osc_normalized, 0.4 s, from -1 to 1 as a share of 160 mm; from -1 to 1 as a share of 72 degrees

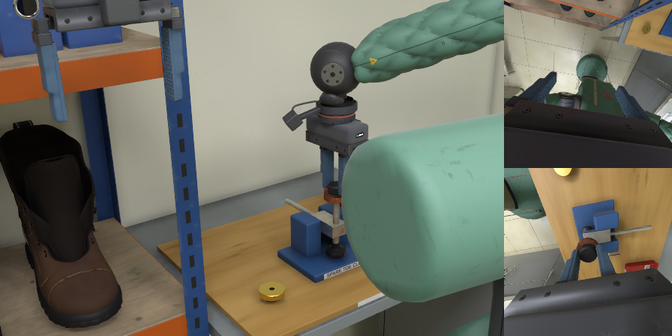R 625 -281 1085, 0 -1 -100, 100 8 0, 31. L 414 163 1362, 0 0 -100, 0 -100 0, 110. Base. Camera -172 354 1515, 81 -47 -36, -52 -86 -4

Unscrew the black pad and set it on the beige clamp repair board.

[0.000, -0.003, 0.003, -0.001, -0.001, 0.627, 1.00, -0.003, 0.000, 0.001, 0.000, 0.000, 0.000, -1.00, 0.000, 0.000, 0.000]
